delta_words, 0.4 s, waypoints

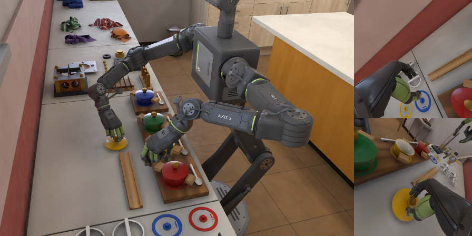R -242 891 1145, 1 100 1, 65 0 -76, 34, tips 15 22 124, 24 71 125, 7 71 125, -10 40 66, -21 39 59. L -33 707 790, 1 100 0, 95 -1 30, 42, tips 15 -18 124, 24 -75 125, 6 -76 125, -10 -40 66, -21 -39 60. Base. Camera 936, 2 56 83, 100 -4 0

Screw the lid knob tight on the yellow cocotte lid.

R up 1 near 1 tipnear 1 ccw 42 close 1t500499500i500500500m500500500r500501500l500500500 L right 0t500500500i500499500m500500500r500500500l500499499 B500500500
